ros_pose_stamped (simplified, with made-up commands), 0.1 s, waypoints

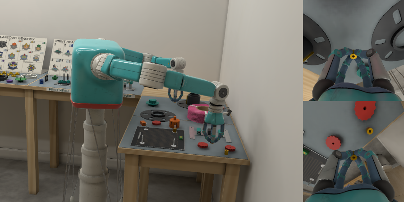R 465 -523 925, 1 0 -100, -32 -95 -1, 9, tips 0 -10 123, 11 0 123, 0 12 123, -11 0 123. L 464 77 925, 0 0 -100, -21 -98 0, 9, tips 0 11 122, 12 0 123, 0 -11 123, -11 0 123. Base. Camera -91 -1798 1471, 21 94 -28, 98 -20 6
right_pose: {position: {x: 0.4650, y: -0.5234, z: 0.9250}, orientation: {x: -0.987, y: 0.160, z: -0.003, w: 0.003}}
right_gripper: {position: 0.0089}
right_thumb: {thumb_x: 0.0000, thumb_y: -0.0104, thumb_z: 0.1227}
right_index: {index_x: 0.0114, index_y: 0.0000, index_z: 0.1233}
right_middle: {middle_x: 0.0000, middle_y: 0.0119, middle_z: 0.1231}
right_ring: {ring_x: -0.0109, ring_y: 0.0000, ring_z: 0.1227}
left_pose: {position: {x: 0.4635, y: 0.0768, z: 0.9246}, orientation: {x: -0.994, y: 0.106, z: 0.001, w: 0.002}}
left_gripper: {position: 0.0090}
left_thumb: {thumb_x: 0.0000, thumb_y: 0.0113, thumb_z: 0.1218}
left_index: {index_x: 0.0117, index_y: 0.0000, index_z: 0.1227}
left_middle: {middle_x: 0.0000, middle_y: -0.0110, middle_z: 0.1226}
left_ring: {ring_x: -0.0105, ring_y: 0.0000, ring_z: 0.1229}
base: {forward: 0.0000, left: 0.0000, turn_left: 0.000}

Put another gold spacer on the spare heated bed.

right_pose: {position: {x: 0.4640, y: -0.5229, z: 0.9271}, orientation: {x: -0.988, y: 0.157, z: -0.005, w: -0.001}}
right_gripper: {position: 0.0000}
right_thumb: {thumb_x: 0.0000, thumb_y: 0.0049, thumb_z: 0.1131}
right_index: {index_x: -0.0129, index_y: 0.0000, index_z: 0.1069}
right_middle: {middle_x: 0.0000, middle_y: -0.0116, middle_z: 0.1075}
right_ring: {ring_x: 0.0124, ring_y: 0.0000, ring_z: 0.1075}
left_pose: {position: {x: 0.4635, y: 0.0769, z: 0.9245}, orientation: {x: -0.994, y: 0.106, z: -0.001, w: 0.001}}
left_gripper: {position: 0.0000}
left_thumb: {thumb_x: 0.0000, thumb_y: -0.0022, thumb_z: 0.1136}
left_index: {index_x: -0.0126, index_y: 0.0000, index_z: 0.1070}
left_middle: {middle_x: 0.0000, middle_y: 0.0117, middle_z: 0.1077}
left_ring: {ring_x: 0.0133, ring_y: 0.0000, ring_z: 0.1072}
